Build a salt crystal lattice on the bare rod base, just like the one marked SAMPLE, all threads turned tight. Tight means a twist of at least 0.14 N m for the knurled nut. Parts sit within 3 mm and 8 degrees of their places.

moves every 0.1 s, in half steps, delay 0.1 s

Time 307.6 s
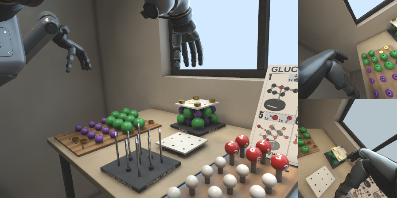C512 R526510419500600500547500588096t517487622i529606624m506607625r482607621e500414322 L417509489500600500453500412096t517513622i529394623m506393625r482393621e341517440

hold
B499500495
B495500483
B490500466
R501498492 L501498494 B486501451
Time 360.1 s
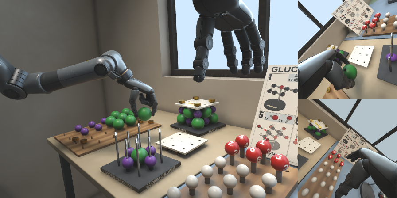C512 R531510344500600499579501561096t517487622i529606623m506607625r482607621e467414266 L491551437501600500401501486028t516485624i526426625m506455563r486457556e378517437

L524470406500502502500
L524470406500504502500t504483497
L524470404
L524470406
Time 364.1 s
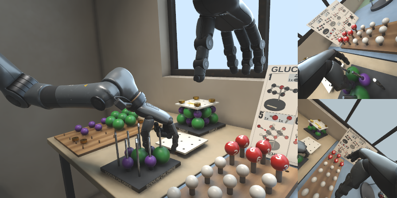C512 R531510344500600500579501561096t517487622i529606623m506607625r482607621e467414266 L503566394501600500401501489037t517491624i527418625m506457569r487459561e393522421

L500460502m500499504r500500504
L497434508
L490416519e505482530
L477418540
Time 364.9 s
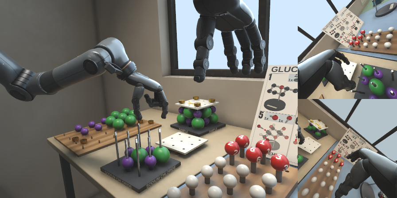C512 R531510344500600500579501561096t517487622i529606623m506607625r482607621e467414266 L496544407501600500401501489036t517490624i527418625m506456575r487460566e387518431

L450520595498498502500
L448524595
L448524595500498500500
L450524595
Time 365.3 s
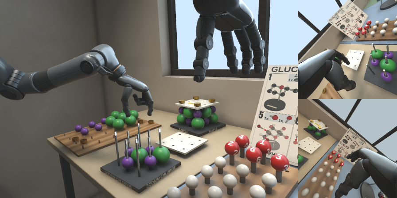C512 R531510344500600500579501561096t517487622i529606623m506607625r482607621e467414266 L484547428500600500401500487036t517490624i527418625m506456575r487460566e373517439

L450522595500498500500
L450522595
L450522593500498500500
L450524595
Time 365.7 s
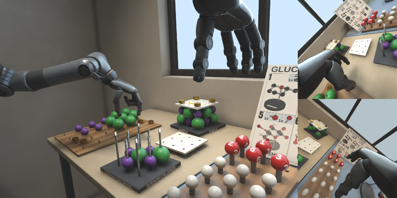C512 R531510344500600500579500561096t517487622i529606623m506607625r482607621e467414266 L474552448500600500401500486036t517490624i527418625m506456575r487460566e360514443

L450524593500498500500
L452522591
L455522582500498500500
L469526559
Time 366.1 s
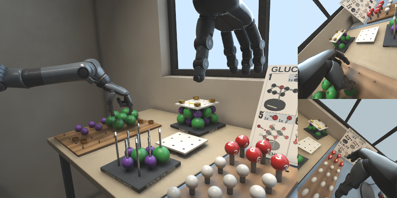C512 R531510344500600500579500561096t517487622i529606623m506607625r482607621e467414266 L463557468500600500401500485036t517490624i527418625m506456575r487460566e351509447

L483528532
L493518513
hold
hold
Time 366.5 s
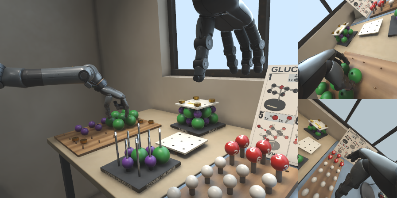C512 R531510344500600500579501561096t517487622i529606623m506607625r482607621e467414266 L458562477500600500401500485036t517490624i527418625m506456575r487460566e349508447

hold
L500520500500498502500
L500538500t500498500i500502500
L500544498500498500500t500496500i500504500
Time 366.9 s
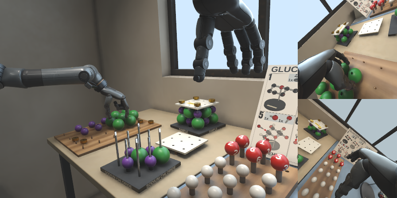C512 R531510344500600500579500561096t517487622i529606623m506607625r482607621e467414266 L458564477500600500401500484036t517490624i527418625m506456575r487460566e350509447

L500540498
L498524500t500496500i499505500
Lt500497500i499506500
L500500500t500502500i499506500
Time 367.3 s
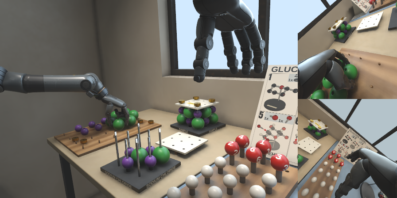C512 R531510344500600500579501561096t517487622i529606623m506607625r482607621e467414266 L458572476500600500401500483031t517486624i526422625m506456575r487460566e351511445

Lt500499500
Lt501491499i500508498m500500498r500500498
Lt501483498i499513497m500500497r500500497
L500498500t502482497i499514496m500500497
